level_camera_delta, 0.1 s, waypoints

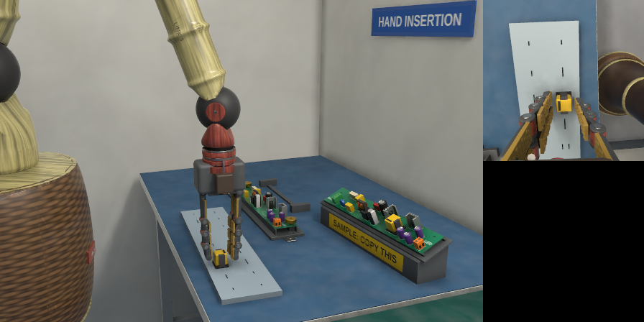R -48 418 925, -1 100 0, -96 -1 -27, 37. Base. Camera 466, 0 25 97, 100 2 0

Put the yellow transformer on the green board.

R499503500500500500479 B500500500
